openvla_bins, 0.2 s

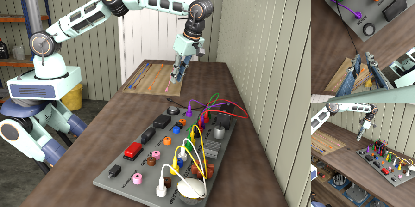R 86 -107 986, -23 74 63, -77 25 -58, 19. Base. Camera 446, 0 -91 -40

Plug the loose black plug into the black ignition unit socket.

126 138 154 148 144 151 34 128 128 128
